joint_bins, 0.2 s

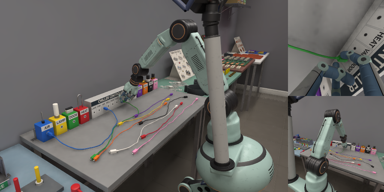R joints 5 18 107 13 16 -17, 561 -40 859, 48 0 -88, 88 0 48, 29, tips 0 29 102, 17 10 147, -17 9 146. Torso joints 149. Base. Camera -253 933 1354, 53 -77 -34, -82 -57 1

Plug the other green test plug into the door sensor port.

128 128 128 128 128 128 47 128 128 128 127 127 127 128 128 128 128 128 128 128
